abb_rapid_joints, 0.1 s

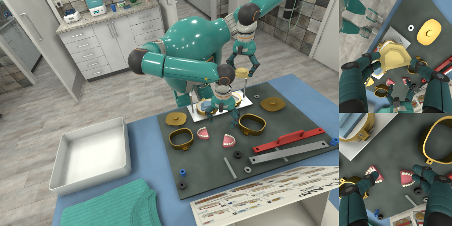R joints 133 54 -101 91 113 -78 9, 534 -108 80, -1 -1 -100, 65 76 -1, 74, tips 0 -46 145, 12 45 147, -12 45 146. L joints 152 58 -99 109 -52 81 103, 406 63 194, -1 -1 -100, 88 48 -1, 64, tips 0 41 145, 12 -40 146, -12 -40 147. Torso joints 400. Base. Camera 988 -393 686, -71 12 -70, 33 93 -18
T_ROB_R: MoveAbsJ [132.5,54.3,-100.5,91.2,113.1,-77.9,9.5], vmax, fine, tool0;
T_ROB_R: g_MoveTo 73.7;
T_ROB_R: Set_thumb [0.0,-46.0,145.2];
T_ROB_R: Set_index [11.5,45.1,146.6];
T_ROB_R: Set_middle [-11.5,44.6,146.4];
T_ROB_L: MoveAbsJ [152.4,58.2,-99.1,109.1,-52.2,81.1,102.9], vmax, fine, tool0;
T_ROB_L: g_MoveTo 63.7;
T_ROB_L: Set_thumb [0.0,41.3,145.0];
T_ROB_L: Set_index [11.5,-39.6,146.3];
T_ROB_L: Set_middle [-11.5,-39.5,146.5];
Set_torso [399.7];
Set_base [0.0,0.0,0.0];

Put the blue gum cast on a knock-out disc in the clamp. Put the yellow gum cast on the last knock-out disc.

T_ROB_R: MoveAbsJ [132.6,52.8,-102.1,86.9,113.9,-77.0,29.3], vmax, fine, tool0;
T_ROB_R: g_MoveTo 74.4;
T_ROB_R: Set_thumb [0.0,-46.2,145.2];
T_ROB_R: Set_index [11.5,45.6,146.6];
T_ROB_R: Set_middle [-11.5,45.2,146.4];
T_ROB_L: MoveAbsJ [153.5,53.8,-101.5,106.9,-50.8,77.6,125.1], vmax, fine, tool0;
T_ROB_L: g_MoveTo 48.9;
T_ROB_L: Set_thumb [0.0,4.9,134.3];
T_ROB_L: Set_index [11.5,-10.8,139.4];
T_ROB_L: Set_middle [-11.5,-9.7,139.6];
Set_base [0.1,0.0,0.0];
